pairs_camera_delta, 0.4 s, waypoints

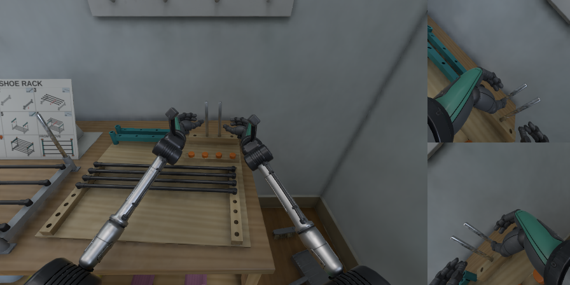R 61 -69 677, -69 -28 67, 71 -42 56, 26, tips 15 26 124, 24 68 125, 6 67 125, -10 40 66, -22 39 60. L -63 -85 668, 70 -28 66, 71 42 -57, 26, tips 15 -27 124, 23 -67 125, 7 -68 126, -10 -40 66, -22 -39 60. Base. Head 0 27. Camera 470, 0 -80 -60

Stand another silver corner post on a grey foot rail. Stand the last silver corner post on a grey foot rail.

R: position x=-25 y=-15 z=+19 grip=-5 thumb thumb_x=+0 thumb_y=+3 thumb_z=+0 index index_x=+0 index_y=-4 index_z=+0 middle middle_x=+0 middle_y=-3 middle_z=+0 ring ring_x=+0 ring_y=+0 ring_z=+0 little little_x=+0 little_y=+0 little_z=+0 | L: position x=+24 y=-14 z=+19 grip=-6 thumb thumb_x=+0 thumb_y=-4 thumb_z=+0 index index_x=+1 index_y=+3 index_z=+0 middle middle_x=+0 middle_y=+4 middle_z=+0 little little_x=+0 little_y=+0 little_z=+0
